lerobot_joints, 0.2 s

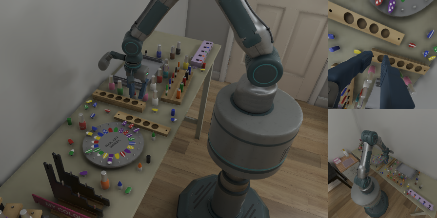R joints -31 32 115 -5 32 105, 458 243 898, 4 -3 -100, 94 34 3, 26. Torso joints 189. Base. Camera -248 969 1672, 46 -61 -64, -78 -63 5
{"j1.pos": -31.0, "j2.pos": 31.6, "j3.pos": 115.4, "j4.pos": -5.3, "j5.pos": 31.7, "j6.pos": 105.4, "grip.pos": 29, "t1.pos": 189.2, "forward.pos": 0.0, "left.pos": 0.0, "turn_left.pos": 0.0}

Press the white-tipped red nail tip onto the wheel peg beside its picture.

{"j1.pos": -25.2, "j2.pos": 29.7, "j3.pos": 118.2, "j4.pos": -9.0, "j5.pos": 31.3, "j6.pos": 112.4, "grip.pos": 29, "t1.pos": 189.2, "forward.pos": 0.0, "left.pos": 0.0, "turn_left.pos": 0.0}
